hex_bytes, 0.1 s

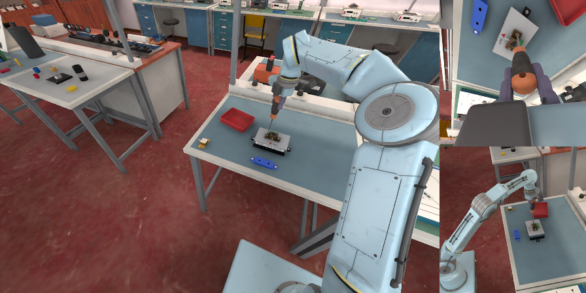R 226 373 541, 0 100 2, -31 -2 95, 30. Camera 598, 0 75 67, 100 0 0

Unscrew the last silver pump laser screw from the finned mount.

7CF7EC7B57FD845864B19
